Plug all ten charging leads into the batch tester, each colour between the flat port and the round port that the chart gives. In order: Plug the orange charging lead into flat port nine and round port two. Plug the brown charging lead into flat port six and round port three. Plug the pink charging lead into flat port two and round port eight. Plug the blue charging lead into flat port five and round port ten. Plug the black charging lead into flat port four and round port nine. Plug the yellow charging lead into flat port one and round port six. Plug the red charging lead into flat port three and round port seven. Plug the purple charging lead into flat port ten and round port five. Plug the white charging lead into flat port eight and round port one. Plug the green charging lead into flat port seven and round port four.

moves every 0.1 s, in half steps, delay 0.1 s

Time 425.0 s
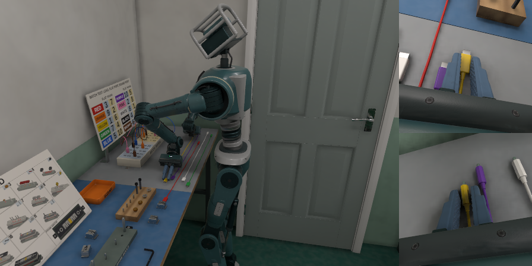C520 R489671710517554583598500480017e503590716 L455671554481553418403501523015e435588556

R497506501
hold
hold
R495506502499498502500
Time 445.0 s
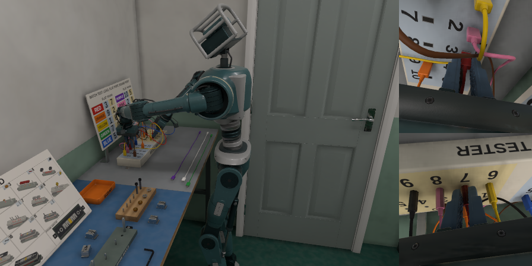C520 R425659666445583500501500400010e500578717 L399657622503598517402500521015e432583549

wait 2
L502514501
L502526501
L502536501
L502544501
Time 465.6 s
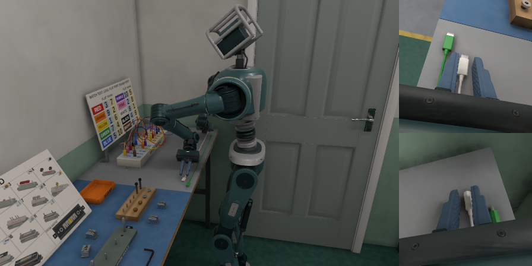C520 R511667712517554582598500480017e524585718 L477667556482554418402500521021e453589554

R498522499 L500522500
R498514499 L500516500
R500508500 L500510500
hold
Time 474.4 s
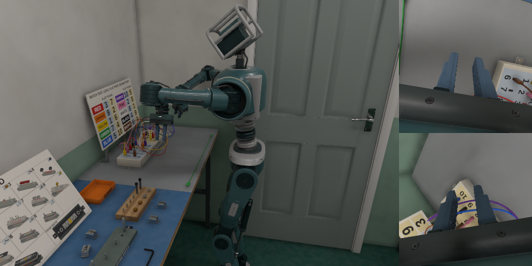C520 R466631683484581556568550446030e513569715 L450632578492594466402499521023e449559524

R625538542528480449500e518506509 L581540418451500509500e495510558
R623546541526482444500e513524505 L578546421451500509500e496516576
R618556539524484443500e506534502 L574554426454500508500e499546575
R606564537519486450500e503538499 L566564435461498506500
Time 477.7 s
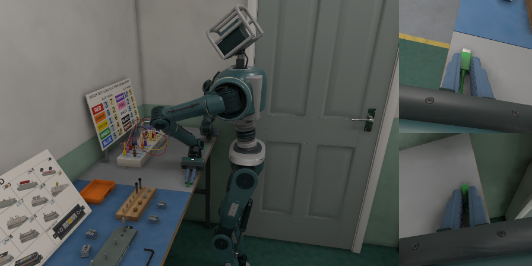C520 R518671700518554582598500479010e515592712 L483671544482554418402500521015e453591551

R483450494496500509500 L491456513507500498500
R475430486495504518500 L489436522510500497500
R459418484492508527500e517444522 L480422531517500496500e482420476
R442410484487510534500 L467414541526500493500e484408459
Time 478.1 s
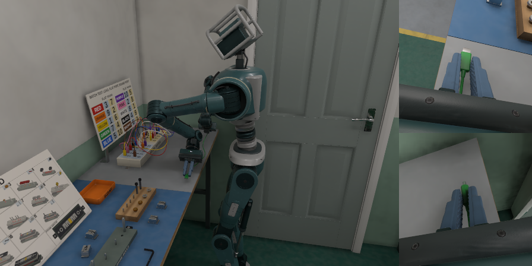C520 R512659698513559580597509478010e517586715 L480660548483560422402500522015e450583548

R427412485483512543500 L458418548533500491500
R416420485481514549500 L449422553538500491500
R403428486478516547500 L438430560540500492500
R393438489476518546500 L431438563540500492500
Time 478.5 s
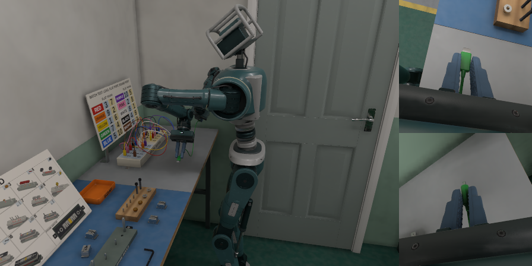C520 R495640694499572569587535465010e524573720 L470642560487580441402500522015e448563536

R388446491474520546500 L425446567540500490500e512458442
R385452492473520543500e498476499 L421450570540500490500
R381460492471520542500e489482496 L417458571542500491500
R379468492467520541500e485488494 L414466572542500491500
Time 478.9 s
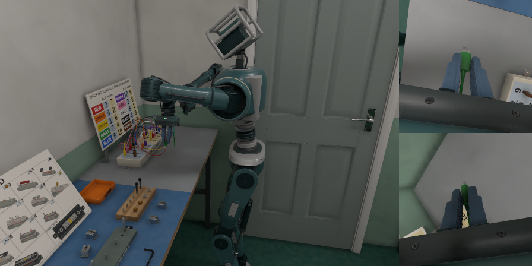C520 R470629692483582554565551443010e525567720 L453630575494594468402501521015e450554523

R377474491463522539500e481494493 L412474573542500491500
R376482493461526539500e474504490 L409480574546500492500
R378490494458528537500e474512490 L410488572549500489500
R381500492454528536500e476514491 L412496573552500488500
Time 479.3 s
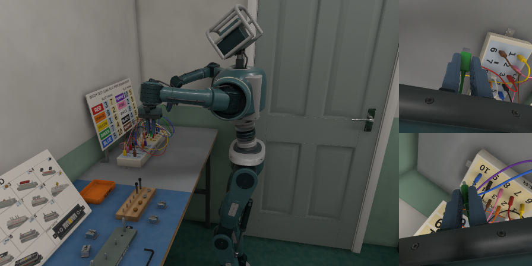C520 R443623690467588534537546419010e521565719 L433624590501600501402500521015e450556518

R393512495451528533500 L418514569554500489500
R405524496450528530500 L429528562553500490500
R427544495454524525500 L445546547544500491500
R448562495463520518500 L463562535535500492500
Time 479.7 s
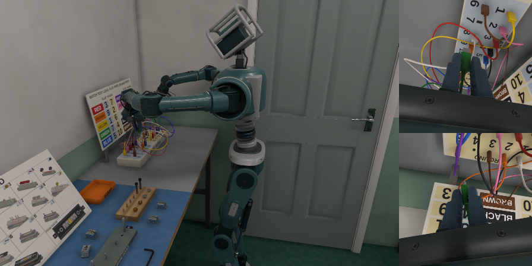C520 R419628688450586507508513401010e515572716 L414629605509590543402500522015e449572519

R468578499476514512500 L481578523524500494500
R484588498486508508500 L491586512512500496500e506552513
R494586498e493532491 L498578506
R500572500498500499500e491524490 L501564503
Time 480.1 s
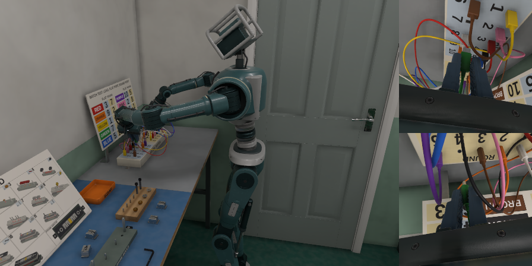C520 R414645687445584500500500400010e513580714 L411645608512584553402500522015e450584522

R503552499e494516493 L504546500500500500500
R503534499 L505534498
R500516500 L503520497
hold
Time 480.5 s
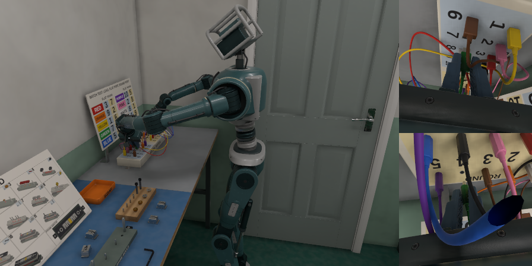C520 R414653687446584500501500400010e512583713 L411652609511583554402499522015e451587523

hold
L504504495
hold
hold
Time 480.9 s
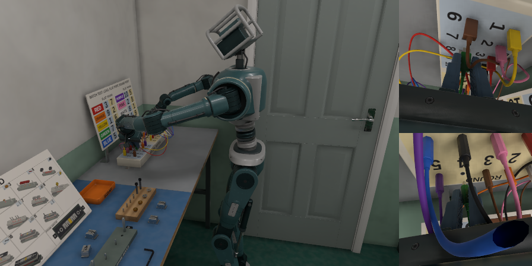C520 R414653687446584500501500400010e512583712 L411652609511584554402499522015e451588524

R503504499 L505510493
R503510499 L505514491
R502512501 L505518491
R502512501 L505518491
R500510500 L505514493
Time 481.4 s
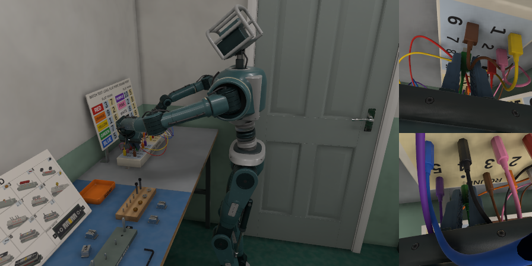C520 R414654687446584500501500400010e512584712 L411654609512583554402499522015e451589523

R500508500 L503510493
hold
R500502500 L502506494
hold
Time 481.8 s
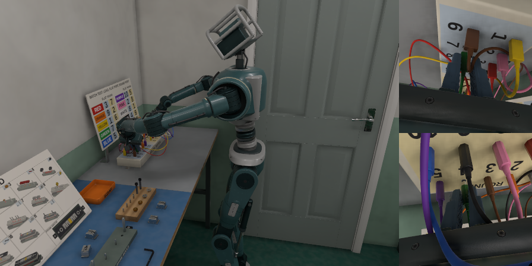C520 R415656687446584500501500400010e512585712 L411656608511583554402499522015e452590523

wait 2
L503504497
R497502501
R497504501 L503508497
R500508500 L503512497
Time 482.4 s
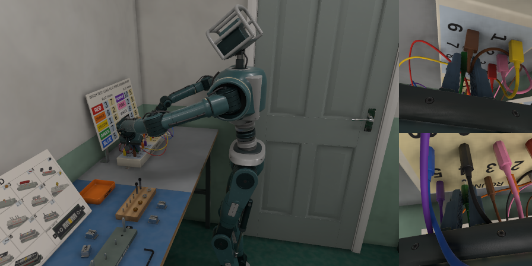C520 R414656687446584500501500400010e511585712 L412656608511584554402499522015e452590523

R500514500 L503518497
R500522500 L503524497
R502532501500500500500 L502536494
R504542501 L503546493
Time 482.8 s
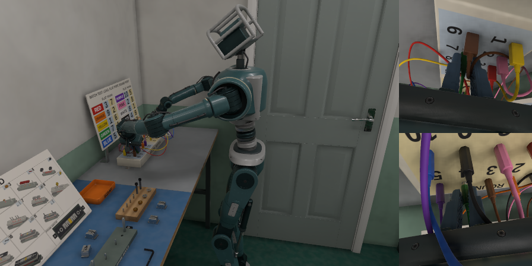C520 R414657687445583500501500400010e511585712 L412657608511583555402499521015e452591524

R504542501 L503544493
R504538501
R502518501 L502522494
R499506502 L503510497
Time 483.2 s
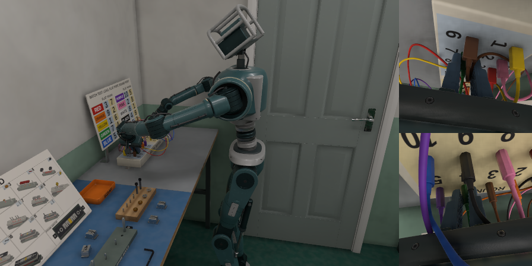C520 R414659687443582500501500400010e512587711 L412658608511582556402498522015e452593524

R499502502 L503508497
L503506497
hold
hold
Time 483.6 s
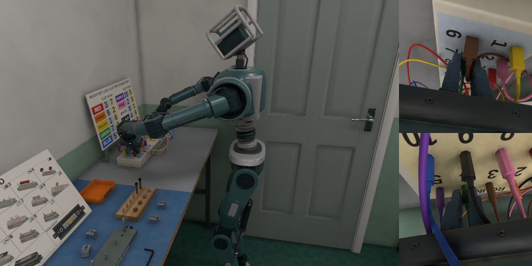C520 R414659687445584499501500400010e512587712 L412658608511583554402499521015e452592524

hold
L500500500500500500500
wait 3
R500502500500500500510 L500500500500500500510
R500502500500500500509 L500500500500500500508
hold
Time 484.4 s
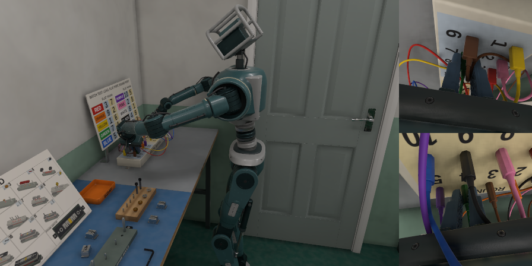C520 R414659687445584499501500400012e512586712 L411658608511583554402499522015e452592524

hold
hold
R498490499 L501494498498500499500
R498476499 L503482497496500499500
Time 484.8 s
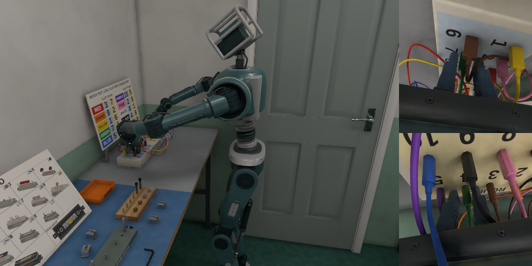C520 R414659687445584499501500400019e512586712 L412658608511583554402499522023e452592524

R501450498 L503456497
R503426499 L501426498
R507408498506496496500 L506406490496500500500
R515402499512488492500 L512398475486500503500e491428473
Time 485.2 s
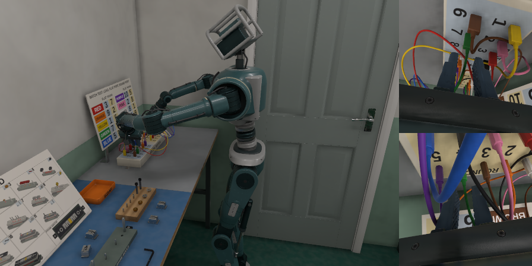C520 R415646687446584500501500400019e513582714 L412646607511584552402500521023e451587521

R529408496520478486500 L523406451476500506500
R549426495528470479500e509448510 L536424428467500507500
R571448493534460472500 L549450405460500508500
R591466492539452466523 L556470389456500509518e520442441
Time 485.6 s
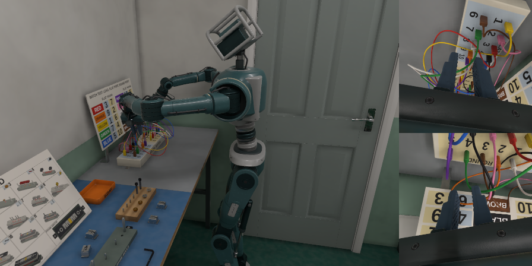C520 R423628687455589506521517404019e515572716 L418627595507594535402500521023e451571513

R608482488539448461500e521474512 L561484380458500508500e529448436
R618492488535446460523e527486513 L562494378461500506519e533464436
R625500486532446457500e528488511 L563502376461500506500
R627502487528444455500e523486507 L563502376460500508500
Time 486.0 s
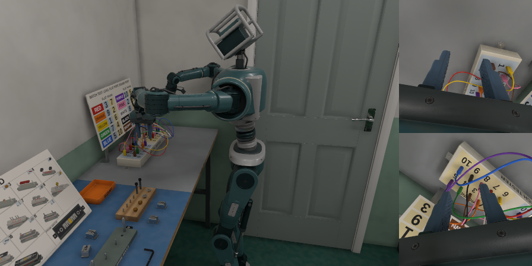C520 R447623685476595519563530428045e521566719 L432624569501600505402500521046e457561499

R625512488524446454500 L565510377460500508500
R618518488521448452500 L562516378461500506500
R603524488515454456500 L555522391464500505500
R583528491511464466500 L549526407470500506500
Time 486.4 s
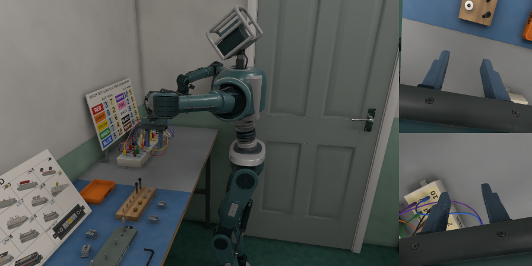C520 R474625683498595532592514464046e526564720 L446626543495597477402499521046e467559485

R560526495508478475500 L537524433480500503500
R536520495503488486500 L523520457487500501500
R519514496500494494500 L511514478
L503508493
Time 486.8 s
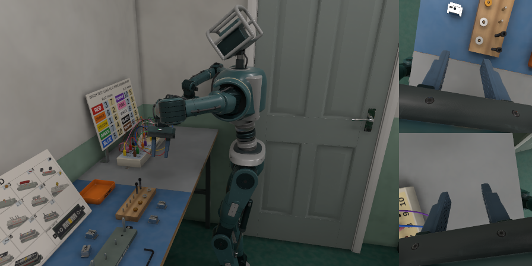C520 R485630682507593537598501480046e527566721 L453630530492593464402500521046e473562479

hold
L500500500
hold
hold
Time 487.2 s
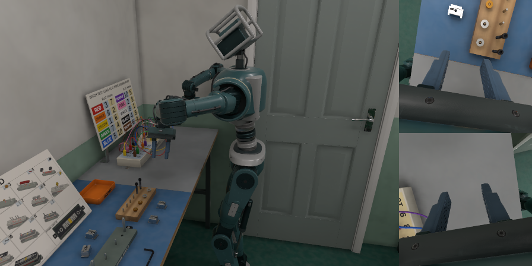C520 R485630682507593536598500480046e527566721 L453631529492593463402500521046e473563478

hold
hold
hold
hold
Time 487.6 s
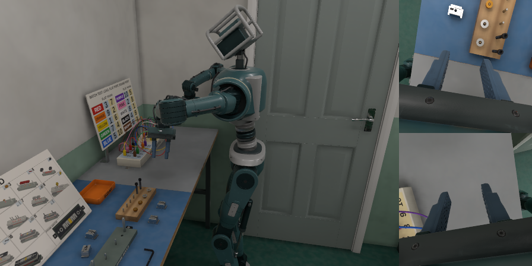C520 R485630682507593536598500480046e527566721 L453631529492593463402500521046e473563478

done
